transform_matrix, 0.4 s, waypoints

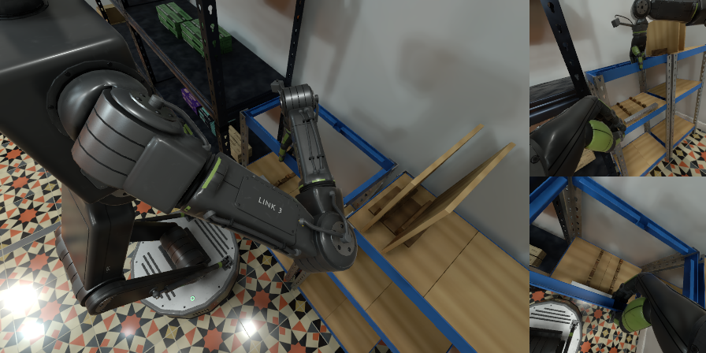R 380 -196 281, -40 15 -91, 87 -26 -42, 3, tips 15 36 123, 24 55 125, 6 54 123, -11 43 56, -22 42 51. L 194 62 224, 12 -57 -81, -89 30 -34, 0, tips 14 -42 123, 22 -51 126, 4 -49 125, -12 -51 122, -28 -53 110. Base. Camera 20 -465 828, 41 39 -83, 75 -66 5
right matrix: 0.299 0.868 -0.397 0.380 0.954 -0.263 0.145 -0.196 0.022 -0.422 -0.906 0.281; gripper: 0.003; thumb: 0.015 0.036 0.123; index: 0.024 0.055 0.125; middle: 0.006 0.054 0.123; ring: -0.011 0.043 0.056; little: -0.022 0.042 0.051
left matrix: -0.437 -0.891 0.122 0.194 -0.767 0.298 -0.568 0.062 0.470 -0.341 -0.814 0.224; gripper: 0.000; thumb: 0.014 -0.042 0.123; index: 0.022 -0.051 0.126; middle: 0.004 -0.049 0.125; ring: -0.012 -0.051 0.122; little: -0.028 -0.053 0.110
base: 0.000 0.000 0.000

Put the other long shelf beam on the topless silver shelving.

right matrix: 0.299 0.867 -0.399 0.370 0.954 -0.263 0.145 -0.195 0.021 -0.424 -0.906 0.281; gripper: 0.001; thumb: 0.016 0.044 0.121; index: 0.022 0.050 0.123; middle: 0.006 0.051 0.122; ring: -0.010 0.043 0.056; little: -0.021 0.041 0.051
left matrix: -0.437 -0.891 0.123 0.194 -0.767 0.298 -0.568 0.062 0.469 -0.343 -0.814 0.224; gripper: 0.001; thumb: 0.015 -0.044 0.123; index: 0.022 -0.049 0.125; little: -0.027 -0.054 0.110
